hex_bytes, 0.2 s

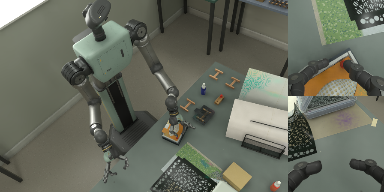R -336 1333 466, 42 57 -71, -86 0 -51, 43, tips 0 -32 129, 23 99 133, 0 29 130, -23 102 129. L 18 1443 741, 15 85 -51, -90 -9 -42, 24, tips 0 22 144, 23 -100 131, 0 -20 146, -23 -102 129. Base. Camera 2293, -12 80 59, 99 15 0

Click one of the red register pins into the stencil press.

800800800800800800A888008008008008008008008008008008008007D57F184E800800800CEB800800800800800800800800800800800800800800800
